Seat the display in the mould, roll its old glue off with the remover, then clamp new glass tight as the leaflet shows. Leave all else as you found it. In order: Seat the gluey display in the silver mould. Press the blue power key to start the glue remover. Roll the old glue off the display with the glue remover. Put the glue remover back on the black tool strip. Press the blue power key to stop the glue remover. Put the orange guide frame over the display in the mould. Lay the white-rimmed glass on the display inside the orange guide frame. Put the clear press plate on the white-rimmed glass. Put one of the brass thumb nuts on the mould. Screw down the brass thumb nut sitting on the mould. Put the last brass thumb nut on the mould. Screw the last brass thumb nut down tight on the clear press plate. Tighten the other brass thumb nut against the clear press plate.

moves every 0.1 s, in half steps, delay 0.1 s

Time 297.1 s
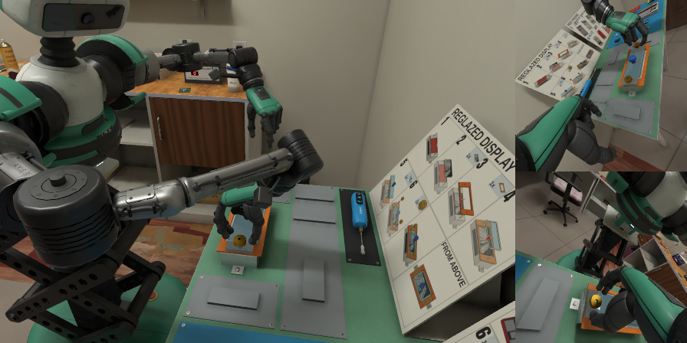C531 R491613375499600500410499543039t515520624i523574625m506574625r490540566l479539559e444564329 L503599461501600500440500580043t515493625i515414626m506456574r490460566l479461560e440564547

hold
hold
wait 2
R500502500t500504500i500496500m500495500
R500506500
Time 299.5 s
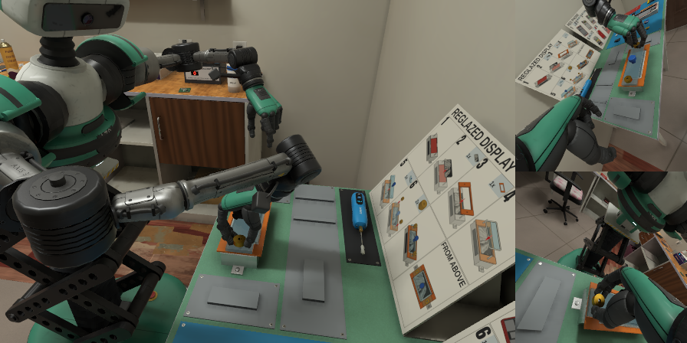C531 R491615374500600499412500548018t516530624i524562625m506563625r490540560l479540554e442565327 L503599461501600500440500580043t515493625i515414626m506456574r490460566l479461560e440564547

R500498500500562500500t501517495r500501498l500501498
R500498500501564498500i499492497m500490496l500501498e464498462
R500500500501564498500r500501498
R500498500501562498500t501517494i498492497r499501499l500501499
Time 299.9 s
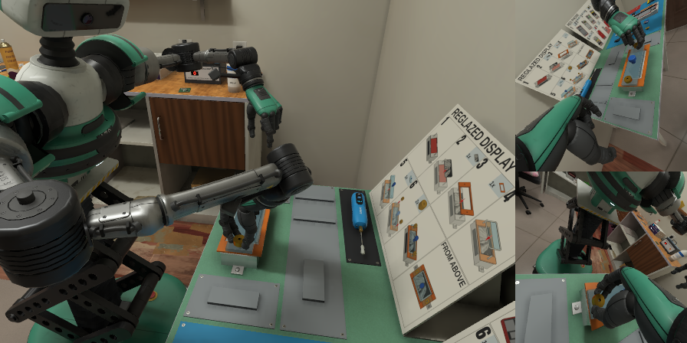C531 R491615374500600499440501580017t515530624i524562625m506563625r491541558l478541552e435565319 L503599461501600500440500580043t515493625i515414626m506456574r490460566l479461560e440564547

R500498500500562500500t502520493i498491497m499489495r499501499
R500498500500562500500r499502499
R500498500501564498500e452492467
R500498500501564498500
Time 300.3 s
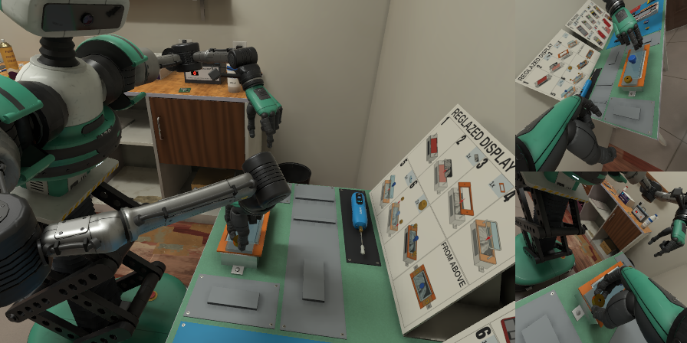C531 R491615374499600499480501598017t515530624i524562625m506562625r490542556l478542551e426565313 L503599461501600500440500580043t515493625i515414626m506456574r490460566l479461560e440564547

R500498500501562498500
R501498498500562500500
R501498498500562500500
R500498500501564498500
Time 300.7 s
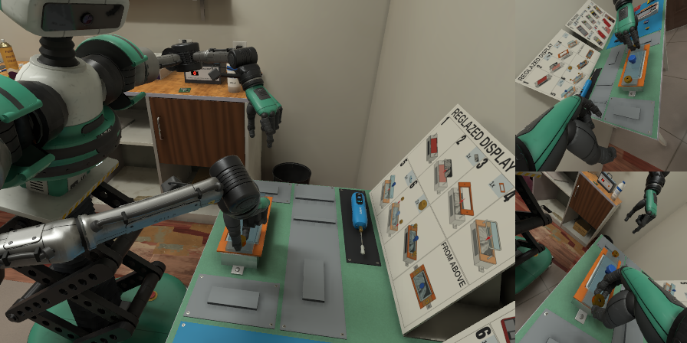C531 R491615374499600499523501597017t516530624i524562625m506562625r490543556l478542551e417564308 L503599461501600500440500580043t515493625i515414626m506456574r490460566l479461560e440564547

R500498500501564498500
R501498498500564500500e471486488
R501498498500562500500
R501498498500554500500
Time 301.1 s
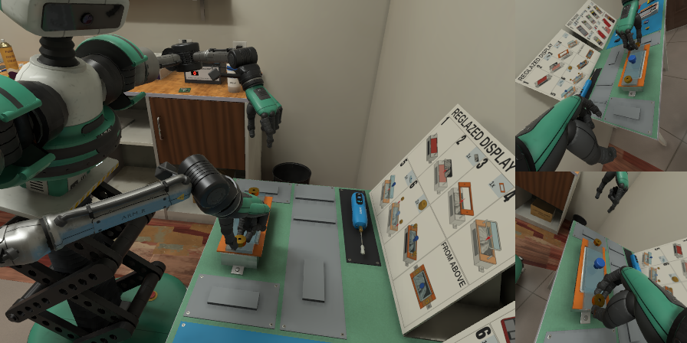C531 R491615374499600499562501578017t516530624i524562625m506562625r490543556l478542551e410562305 L503599461501600500440500580043t515493625i515414626m506456574r490460566l479461560e440564547

R500498500501540498500
R501498498500528500500
R501498498500522500500
R501498498500520500500
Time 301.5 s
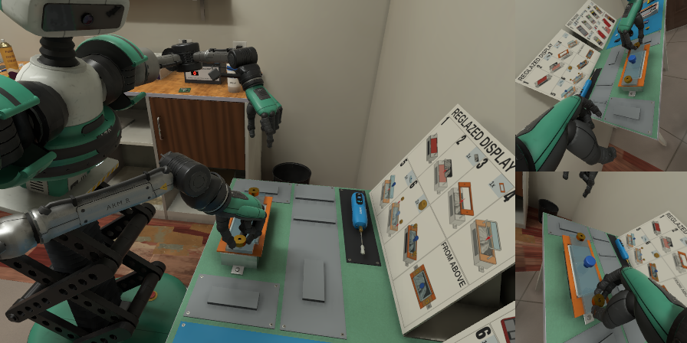C531 R491615374500600500580501559017t515530624i524562625m506562625r490543556l478542551e409562305 L503599461501600500440500580043t515493625i515414626m506456574r490460566l479461560e440564547

R501498498500520500500
R501498498500530500500
R501498498500546500500
R500498500500558500500
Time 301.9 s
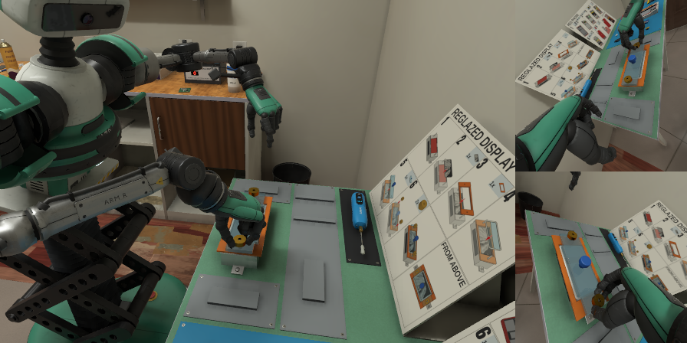C531 R491615374500600500590500544017t515530624i524562625m506562625r490543556l478542551e409562305 L503599461501600500440500580043t515493625i515414626m506456574r490460566l479461560e440564547

R500498500500564500500e525494508
R501498498500556500500t502516495i498493498m500490496
R501498498498540499500t502513496i498495498m500491496
R501498498499528502500t503514496
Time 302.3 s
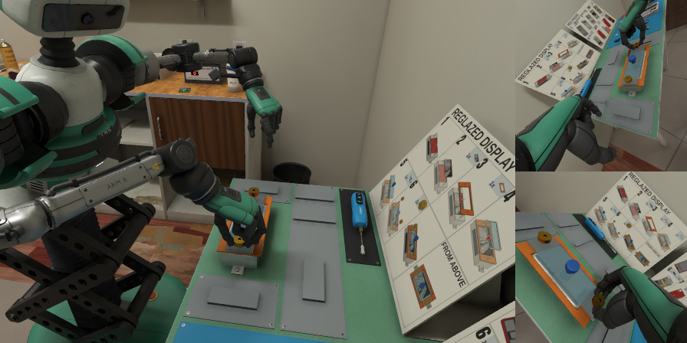C531 R491615375500600500600500506017t513530624i524561625m506562625r490543556l478542551e413561306 L503599461501600500440500580043t515493625i515414626m506456574r490460566l479461560e440564547

R501498498499522502500t504517495i499494498m500491496
R500498497500522500500t505519494i499493498m500490495
R498498499500522500500t505521493m500490495
R498498499500516500500i498492498
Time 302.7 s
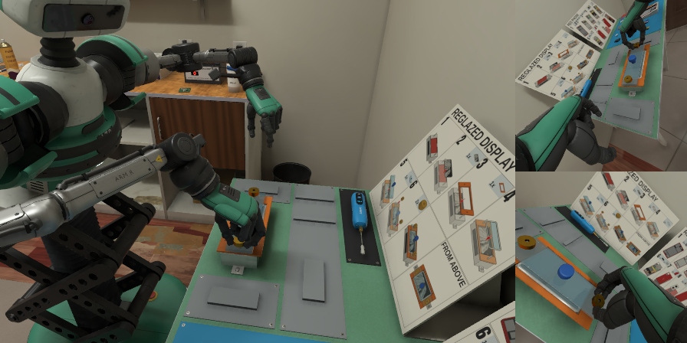C531 R491615374500600500600500491017t513530624i524561625m506562624r490543556l478542551e416562307 L503599461501600500440500580043t515493625i515414626m506456574r490460566l479461560e440564547

R501498498499508502500t505520494
hold
hold
hold
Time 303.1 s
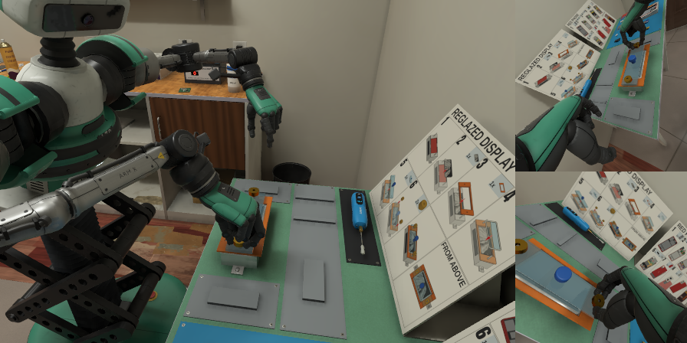C531 R491615374500600499599500485017t513530624i524561625m506562624r490543556l478542551e418562308 L503599461501600500440500580043t515493625i515414626m506456574r490460566l479461560e440564547

Rt503510497i499496499m500495498
Rt500500499i500499500m500499500
Rt500499500i500501500m500501500
Rt500499500i500502500m500502500
Rt500499500i500503500m500502500
Rt500498500i500503500m500503500
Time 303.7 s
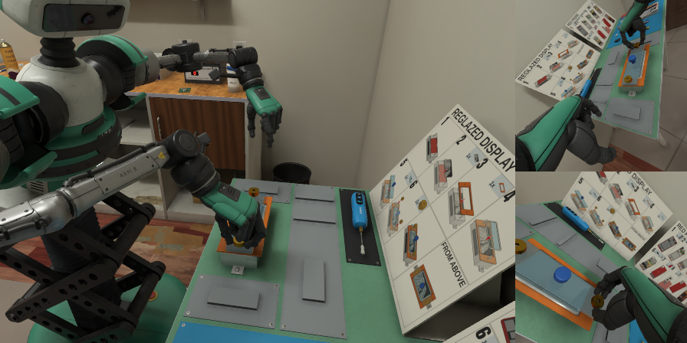C531 R491615374500600499599500485022t512527624i525564625m506564625r490543556l478542551e418562308 L503599461501600500440500580043t515493625i515414626m506456574r490460566l479461560e440564547

Rt501492500i499509500m500508500r500499504l501498502
Rt502493500i499509500m500509500l501498503
Rr501497504l501498506
Rr500499505
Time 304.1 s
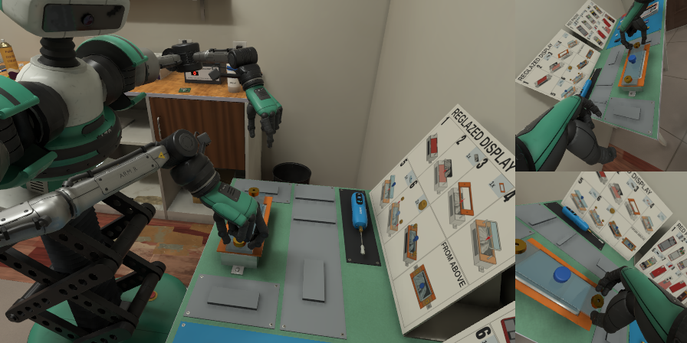C531 R491615374500600499599500485038t514520624i524573625m506573625r490541560l479540555e418562308 L503599461501600500440500580043t515493625i515414626m506456574r490460566l479461560e440564547

Rt501500500r500499505
Rr500501503l500500502
Rr500500502l500500502
Rr500500502
hold
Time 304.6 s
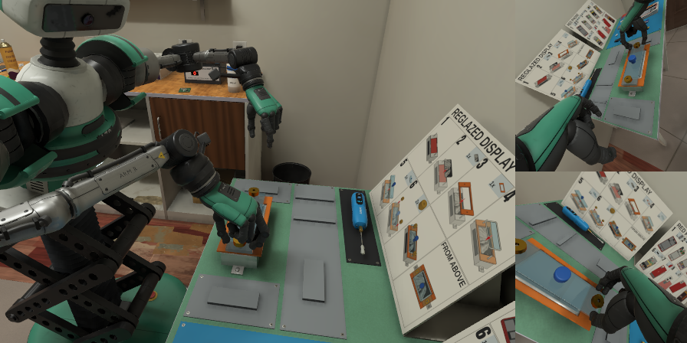C531 R491615374500600499599500485039t515520624i524573625m506574625r490540566l479539559e418562308 L503599461501600500440500580043t515493625i515414626m506456574r490460566l479461560e440564547

hold
R499488502
R497478500
R497474500
R500478500500496500500
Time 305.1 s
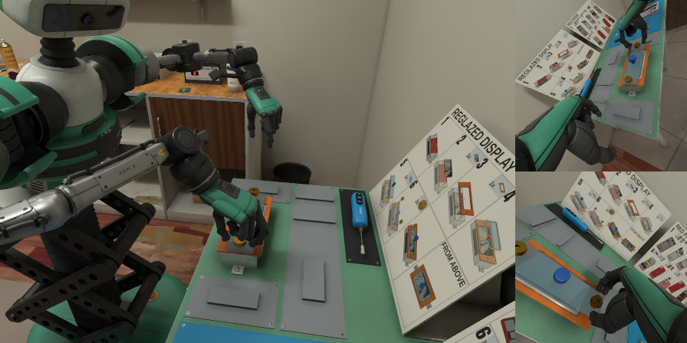C531 R491613374500600499599500485039t515520624i524573625m506574625r490540566l479539559e417561308 L503599461501600500440500580043t515493625i515414626m506456574r490460566l479461560e440564547

R500486500500468500500
R500494500500436500500
R498500499500418500500
R500500497500414500500e463496487
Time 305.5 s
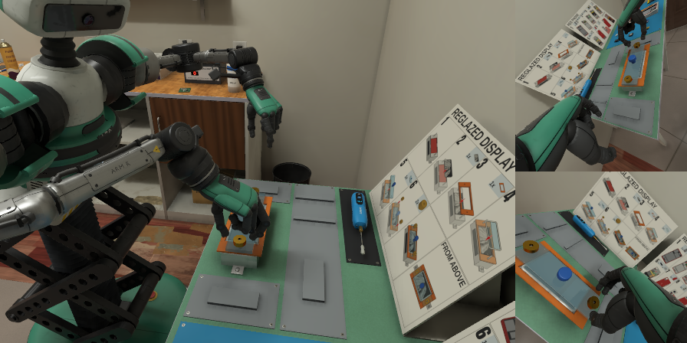C531 R491610374500600499599501513039t515520624i524573625m506574625r490540566l479539559e411561305 L503599461501600500440500580043t515493625i515414626m506456574r490460566l479461560e440564547

R501500498502412501500
R502498501502412501500
R500498500502414501500
R500498500500414500500
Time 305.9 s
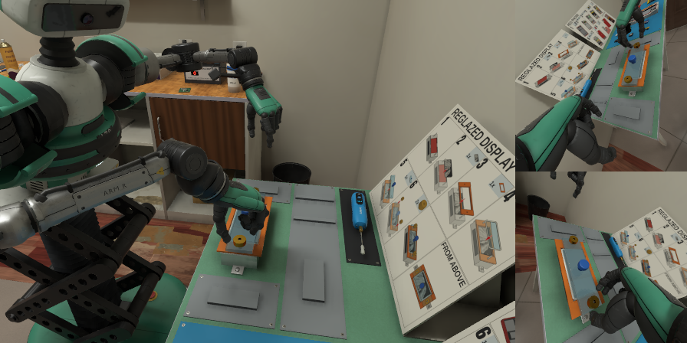C531 R491610375499600499574501567039t515520624i524573625m506574625r490540566l479539559e410561305 L503599461501600500440500580043t515493625i515414626m506456574r490460566l479461560e440564547

R500500500500414500500
R499500502500412500500e548506520
R500500500502412501500
R500500500500414500500
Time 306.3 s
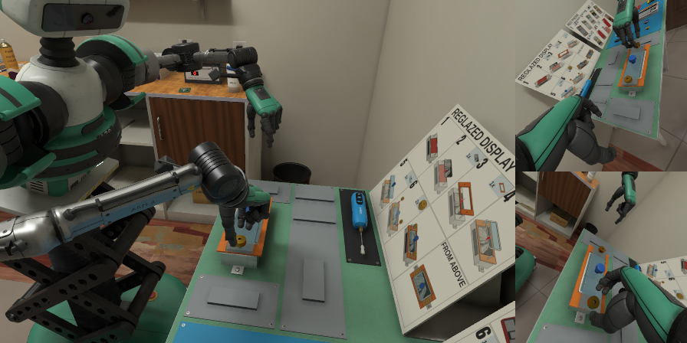C531 R491610374500600499524501597039t515520624i524573625m506574625r490540566l479539559e419562309 L503599461501600500440500580043t515493625i515414626m506456574r490460566l479461560e440564547

R499500502500414500500
R499500502500414500500e566502543
R502498501500414500500
R502500501499420502500
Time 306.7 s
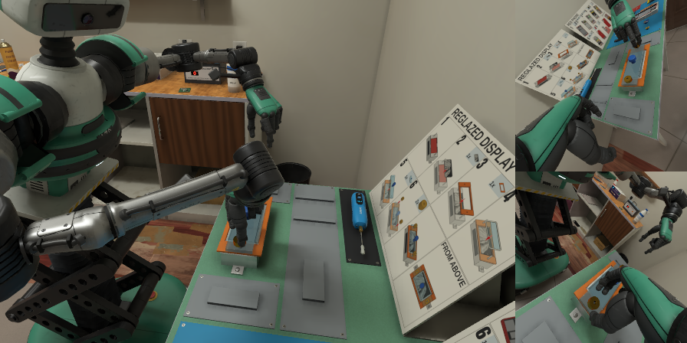C531 R491610374500600500465500594039t515520624i524573625m506574625r490540566l479539559e432564317 L503599461501600500440500580043t515493625i515414626m506456574r490460566l479461560e440564547

R499500502499446502500
R500500500
R500506497
R498512499
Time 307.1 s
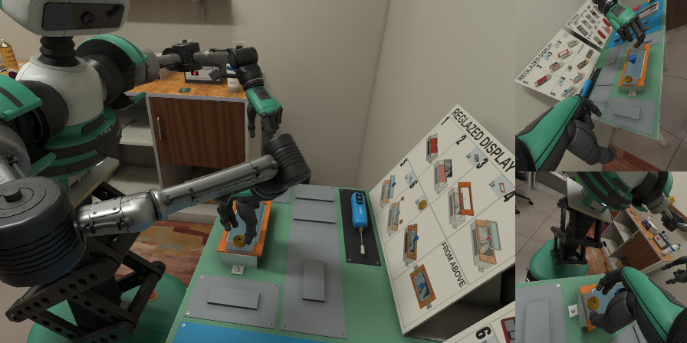C531 R491610374499600500438500578039t515520624i524573625m506574625r490540566l479539559e437564321 L503599461501600500440500580043t515493625i515414626m506456574r490460566l479461560e440564547

R500518500
R500516500
R500510500
hold
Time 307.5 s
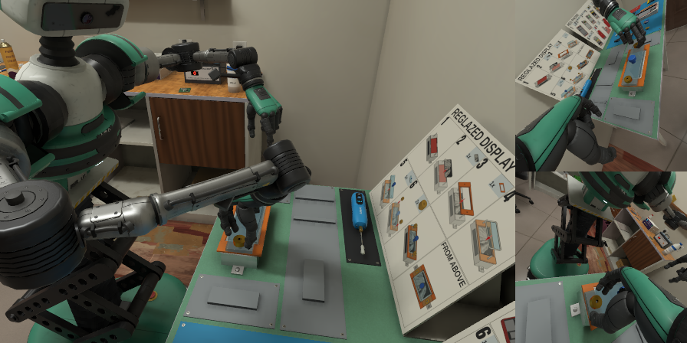C531 R491614374499600499438500578039t515520624i524573625m506574625r490540566l479539559e437565321 L503599461501600500440500580043t515493625i515414626m506456574r490460566l479461560e440564547

hold
R500504500t500502500i500497500m500498500
R501508498t500504500i500495500m500496500
R500510497t500504500i500495500
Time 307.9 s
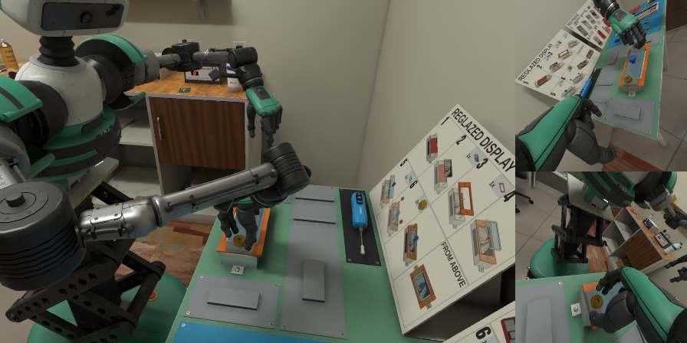C531 R491615374499600499438500578035t515522624i524571625m506572625r490540566l479539559e437566321 L503599461501600500440500580043t515493625i515414626m506456574r490460566l479461560e440564547

R500506497t500504500i500495500m500496500
R498504499500498500500t500503500i500495500m500496500
Rt500503500i500495500m500496500
Rt500503500i500495500m500496500
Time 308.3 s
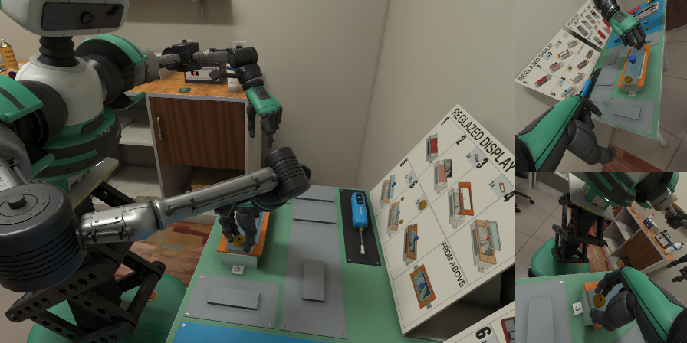C531 R491616374499600499437500578025t515526624i524565626m506567625r490540566l479539559e437566321 L503599461501600500440500580043t515493625i515414626m506456574r490460566l479461560e440564547

Rt500504500i500495500m500496500
Rt500504500m500496500
Rt500504500i500500499m500501500
Rt500503499i499496499m500498499
Rt501511497i499492498m500494498r500500498l500500498
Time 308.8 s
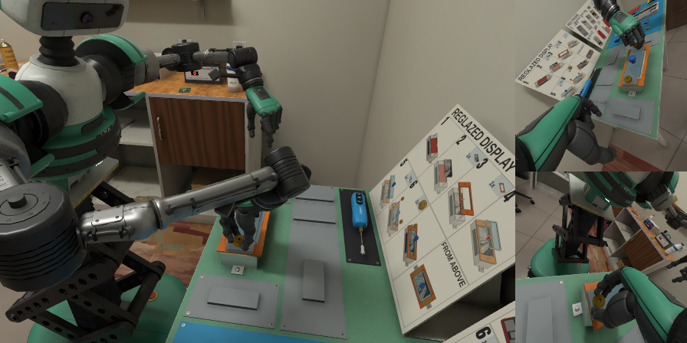C531 R491615374499600499437500578020t515529624i524563626m506565625r490540566l479539559e437566321 L503599461501600500440500580043t515493625i515414626m506456574r490460566l479461560e440564547

Rt502518494i498488496m500490496r500500497
Rt502519494i498488496m500489496r500500497l501500497
Rt502520494i498488496r500500497
Rr500500497l501501498
Rr500500497l501501498
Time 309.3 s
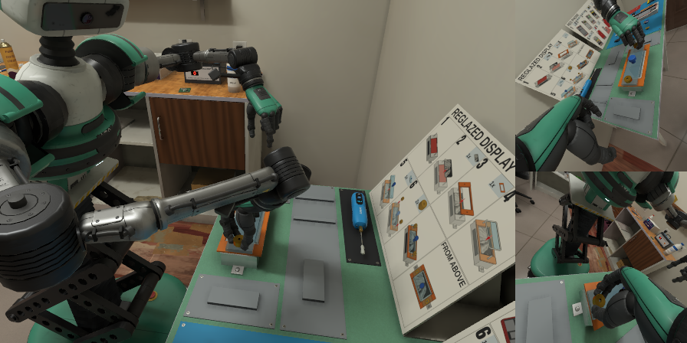C531 R491616374499600499437500578017t515531624i524561625m507564625r490540562l479540556e437566321 L503599461501600500440500580043t515493625i515414626m506456574r490460566l479461560e440564547

R501500498500514500500r500500497l500500498e492492491
R501500498500536500500m499489496l500500498
R501500498501554498500r500501497l500500498
R500500500501562498500
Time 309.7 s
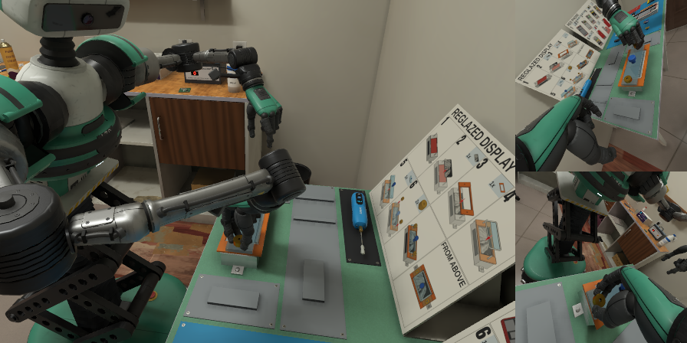C531 R491616374499600499454500589016t513531624i525561625m506564625r490540559l479540553e433566318 L503599461501600500440500580043t515493625i515414626m506456574r490460566l479461560e440564547

R500500500501556498500t505518493l500501498
R503500500500542500500t508518494r499501499
R504500501500528500500
R502500501500498500500t511519494m500488495r500501499l500501499
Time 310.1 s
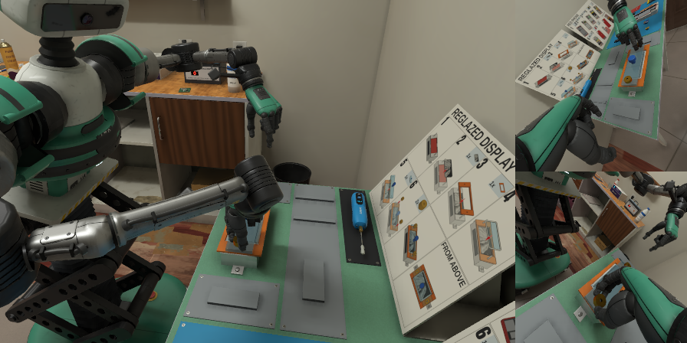C531 R490616374499600500482500598016t510531623i525559625m506564625r490542557l478541551e426566313 L503599461501600500440500580043t515493625i515414626m506456574r490460566l479461560e440564547

hold
hold
R500500500
hold
Rt509517495i497491497m499490496r499501500
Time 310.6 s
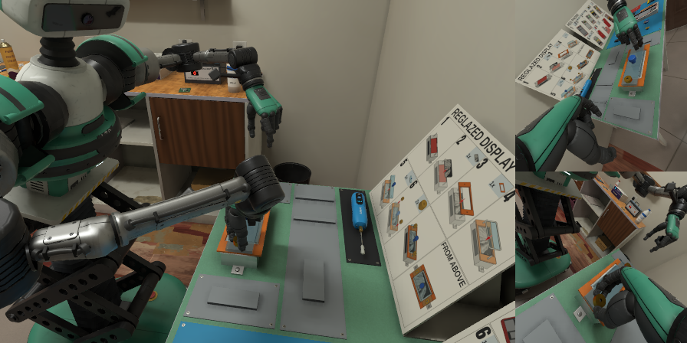C531 R491616374499600500477500597017t511531624i525560625m506564625r490543556l478542551e427566314 L503599461501600500440500580043t515493625i515414626m506456574r490460566l479461560e440564547

Rt504507499i499496499m500496499r500501500
Rt500499500i500501500m500501500r500499500
Rt500499500i500501500r500499500
Rt501499500i500502500m500502500
Rt501498500i500502500m500502500
Rt501496500i500506500m500504500
Rt502490500i501514500m500510500r500498503l500499501
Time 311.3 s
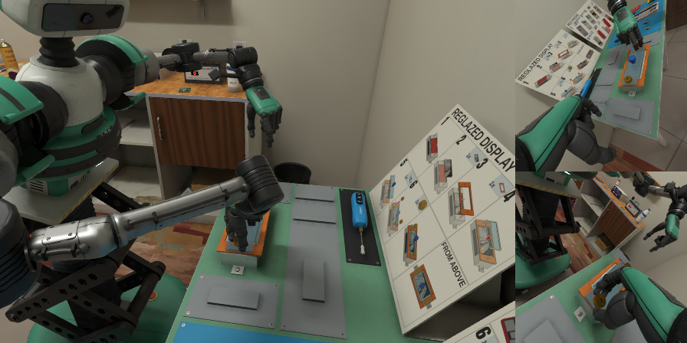C531 R491616374499600500478500597022t511528624i526562625m507567625r490542556l478542551e427566313 L503599461501600500440500580043t515493625i515414626m506456574r490460566l479461560e440564547

Rt502493500i500515499m500511499r500499506l501498505
Rt502495500i499513499m500510499r500499505l500499504
Rt502499500i497504500m500504500r500500503l501499506
Ri498498501m500497501r500500502
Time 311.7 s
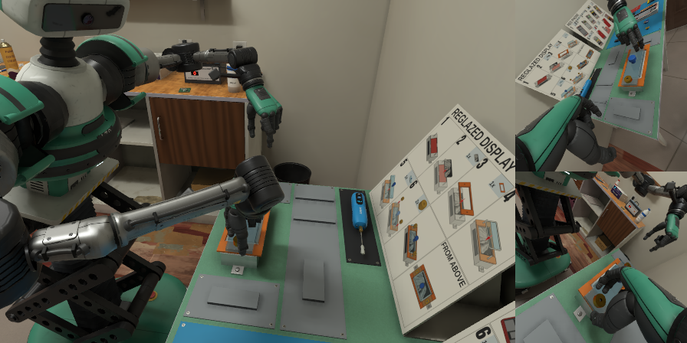C531 R491616374499600500478500597044t514520624i525578624m507579624r490540562l478540555e427566313 L503599461501600500440500580043t515493625i515414626m506456574r490460566l479461560e440564547

Ri499495501m500495501r500500502l501499504
Rm500495500r500500502l500500502
Rm500497500r500500502l500500501
Rr500500502
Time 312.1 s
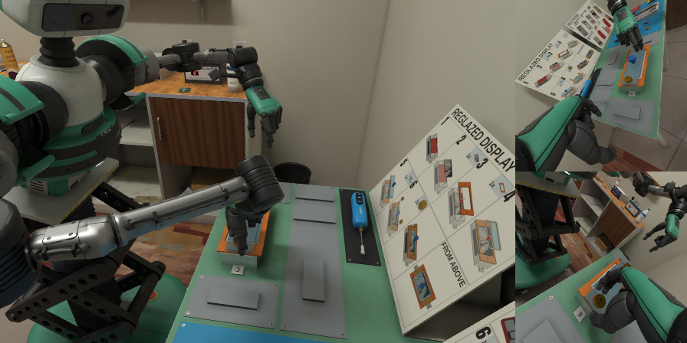C531 R491616374499600500478500597039t515520624i524575626m507574625r490540564l479539559e427566313 L503599461501600500440500580043t515493625i515414626m506456574r490460566l479461560e440564547

R500494500
R500482500i500499500m500501500
R501466508500496500500
R502458525500488500500
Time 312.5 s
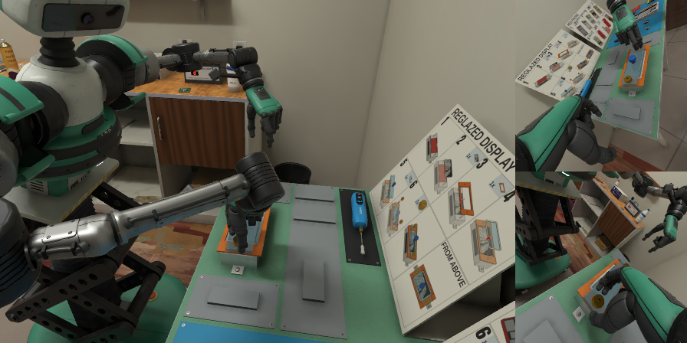C531 R491612374499600500477500597039t515520624i524574626m507574625r490540566l479539559e427565314 L503599461501600500440500580043t515493625i515414626m506456574r490460566l479461560e440564547

R507462545500480500500
R511478564500474500500e550488540
R512492578500468500500
R511498583500464500500
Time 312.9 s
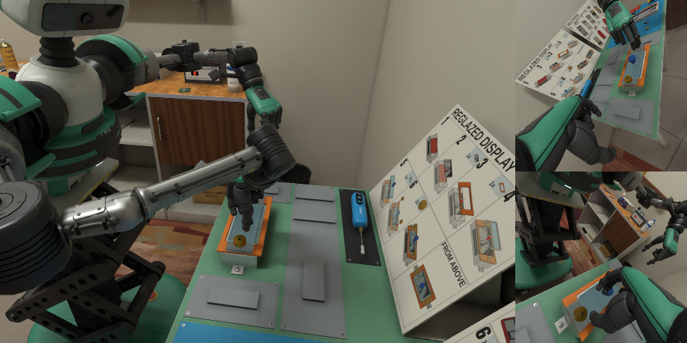C531 R493607386499600500461500592039t515520624i524574626m507574625r490540566l479539559e437563321 L503599461501600500440500580043t515493625i515414626m506456574r490460566l479461560e440564547

R511500583500464500500
R512500581498466499500
R512500581498466499500e553494576
R511498580500466500500e551492580
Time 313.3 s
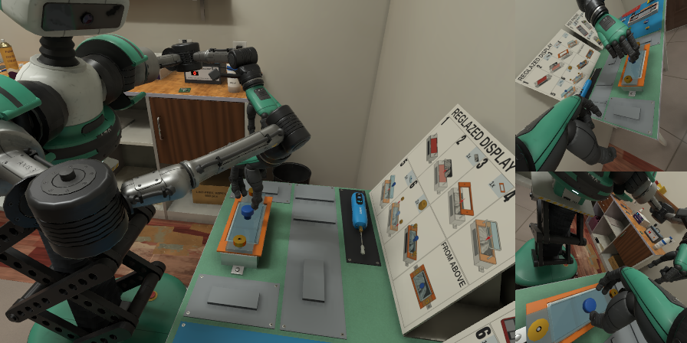C531 R495607402499600499439500579039t515520624i524574626m507574625r490540566l479539559e449564336 L503599461501600500440500580043t515493625i515414626m506456574r490460566l479461560e440564547

R509498576500468500500e542494580
R510502566500472500500e533500572
R507506551501478498500e522500558
R502518528500488500500
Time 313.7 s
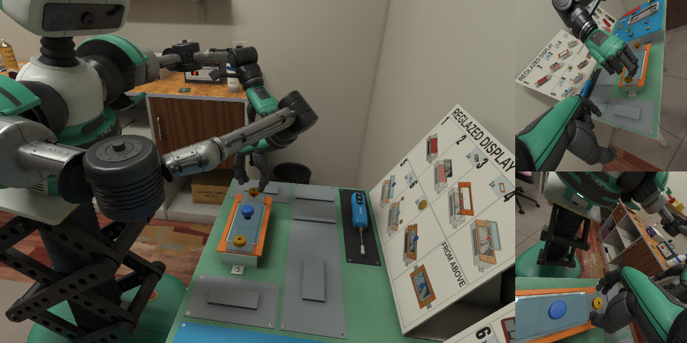C531 R497608416499600499425500566039t515520624i524574626m507574625r490540566l479539559e456563350 L503599461501600500440500580043t515493625i515414626m506456574r490460566l479461560e440564547

R502518513
R500514503500498500500
R500508500
R500510500
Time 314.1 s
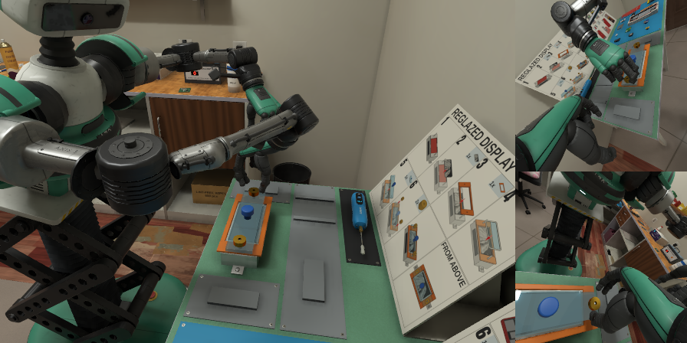C531 R497611417499600499423500564039t515520624i524574626m507574625r490540566l479539559e457564353 L503599461501600500440500580043t515493625i515414626m506456574r490460566l479461560e440564547

R500514500
R500516500
R500514500
hold
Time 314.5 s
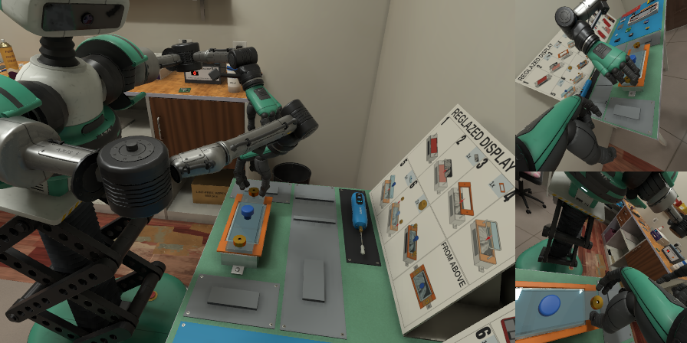C531 R498614417499600499423500564039t515520624i524574626m507574625r490540566l479539559e456566353 L503599461501600500440500580043t515493625i515414626m506456574r490460566l479461560e440564547

hold
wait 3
R500498497
hold
hold
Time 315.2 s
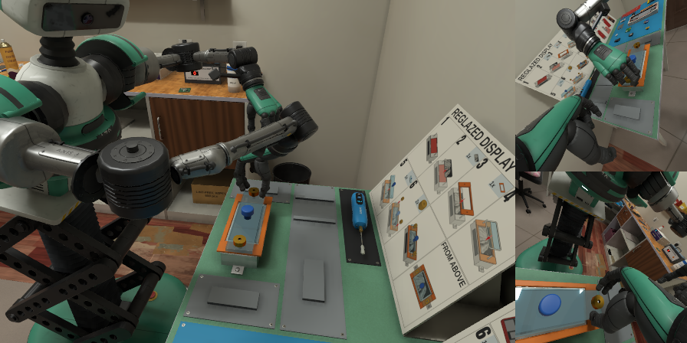C531 R498614417499600499423500564039t515520624i524574626m507574625r490540566l479539559e456566353 L503599461501600500440500580043t515493625i515414626m506456574r490460566l479461560e440564547

hold
R500502500t500504500i500495500m500496500
R502504501m500495500
R500504503i500494500m500495500
R500502503t500503500i500494500m500495500
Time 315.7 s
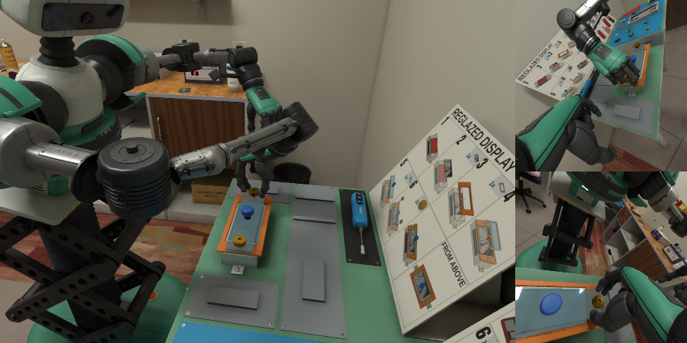C531 R498615417499600499423500564032t515523624i524569626m507570625r490540566l479539559e456566353 L503599461501600500440500580043t515493625i515414626m506456574r490460566l479461560e440564547

Rt500503500i500494500m500495500
R500500500t500503500i500494500m500495500
Rt500503500i500494500m500495500
Rt500504500i500499499m500495500
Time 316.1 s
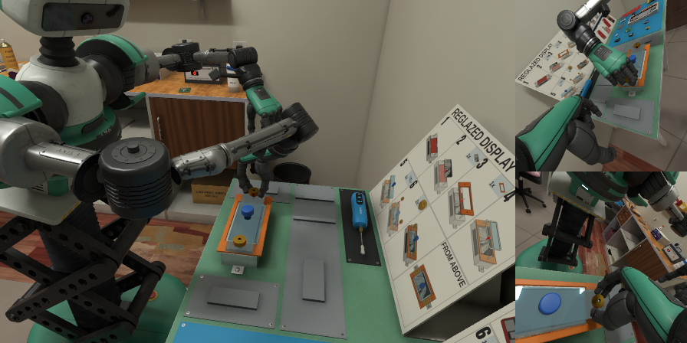C531 R498615418499600499423500564023t515526624i524563626m507565625r490540566l479539559e457566353 L503599461501600500440500580043t515493625i515414626m506456574r490460566l479461560e440564547

Rt500504500m500500499
Rt500501500i500496499m500498499
Rt501507498i499491499m499495498r500500499l500500499
Rt501515495i498488497m499490496r500500497l500500497
